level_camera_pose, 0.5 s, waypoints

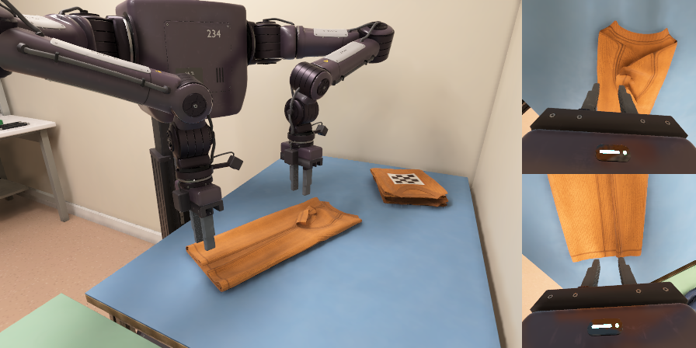R -116 361 549, 7 99 -9, 60 -12 -79, 33. L 105 353 784, 2 100 -3, 61 -4 -79, 34. Base. Camera 431, 0 37 93, 100 0 0
R471590387507599491560488421033 L526588446502600497561496421034 B500500500

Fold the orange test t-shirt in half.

R469584389500600499560499420036 L526583442500600500561500421034
